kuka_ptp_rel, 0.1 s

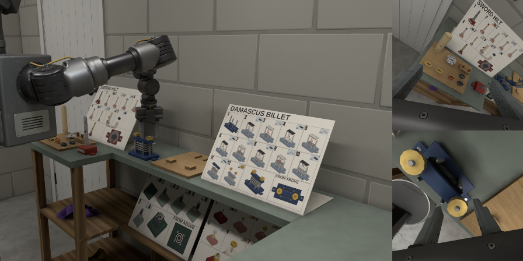R joints 107 23 -116 92 -70 15 -71, 563 -203 925, 0 0 -100, 77 -64 0, 50. L joints 34 146 -40 144 -5 12 -32, 351 426 1175, 73 -23 -64, 2 -93 36, 110. Torso joints 697. Base. Camera -618 -1226 1306, 81 54 -23, 56 -83 1

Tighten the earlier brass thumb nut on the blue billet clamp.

R: PTP_REL {A1 1.35, A2 1.29, A3 0.91, A4 3.00, A5 -0.24, A6 -1.05, A7 1.45}
L: PTP_REL {A1 -0.04, A2 0.03, A3 0.08, A4 0.03, A5 0.01, A6 -0.04, A7 0.06}
